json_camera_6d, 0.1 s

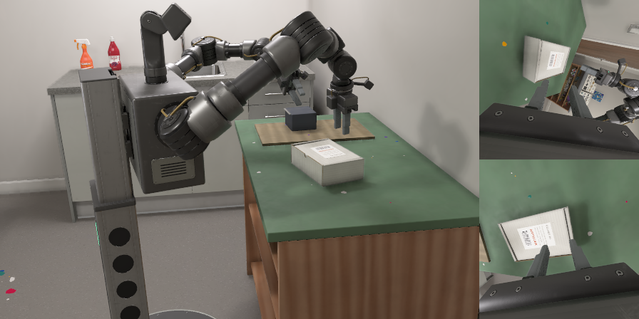R 322 -101 1570, 9 87 49, 35 43 -83, 40. L 221 -226 1819, 31 76 -56, 15 -63 -77, 41. Base. Camera 652, -4 -94 -35
{"right": {"position": [0.322, -0.101, 1.570], "rotation": [0.932, -0.250, 0.263, 0.350, 0.430, -0.832], "gripper": 0.040}, "left": {"position": [0.221, -0.226, 1.819], "rotation": [0.938, -0.158, 0.308, 0.146, -0.625, -0.767], "gripper": 0.041}, "base": [0.000, 0.000, 0.000]}

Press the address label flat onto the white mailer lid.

{"right": {"position": [0.323, -0.101, 1.568], "rotation": [0.932, -0.247, 0.265, 0.350, 0.428, -0.833], "gripper": 0.040}, "left": {"position": [0.221, -0.226, 1.820], "rotation": [0.939, -0.158, 0.307, 0.146, -0.625, -0.767], "gripper": 0.041}, "base": [0.000, 0.000, 0.000]}
